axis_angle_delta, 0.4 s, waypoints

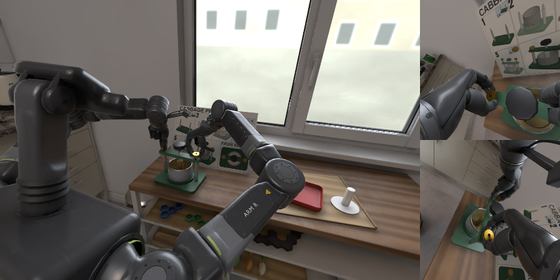R 584 -47 156, 0 0 -100, 15 99 0, 22, tips 15 29 124, 24 65 126, 6 66 125, -10 43 56, -22 42 51. L 586 109 156, 0 0 -100, -78 -63 0, 21, tips 16 -28 124, 24 -64 125, 6 -65 125, -10 -43 56, -22 -42 51. Base. Camera -25 -341 539, 84 33 -43, 38 -93 3

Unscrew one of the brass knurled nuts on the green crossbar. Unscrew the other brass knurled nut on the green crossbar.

right position: -0.1 0.0 0.1; rotation: -0.03 0.02 -1.00 1.8; gripper: 0.7; thumb: 0.0 0.6 -0.1; index: -0.1 -0.3 0.0; middle: 0.0 -0.2 0.0; ring: 0.0 0.0 0.0; little: 0.0 0.0 0.0
left position: 0.0 0.0 0.0; rotation: 0.02 0.03 -1.00 1.5; gripper: 0.6; thumb: 0.0 -0.6 -0.1; index: -0.1 0.4 -0.1; middle: 0.0 0.4 -0.1; ring: 0.0 0.0 0.0; little: 0.1 0.0 0.0
base: 0.0 0.0 0.0
